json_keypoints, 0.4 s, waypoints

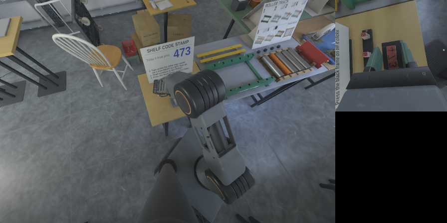R 347 362 912, 66 -44 -61, -54 -84 1, 47. Base. Camera -16 202 1525, 29 23 -93, 62 -78 0
{"arm": {"points": [267.0, 414.5, 985.4, 364.8, 390.2, 912.2, 328.5, 334.2, 912.7]}, "base": [0.0, 0.0, 0.000]}

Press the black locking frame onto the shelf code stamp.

{"arm": {"points": [267.2, 414.2, 972.5, 361.7, 385.5, 898.9, 331.3, 338.5, 899.4]}}
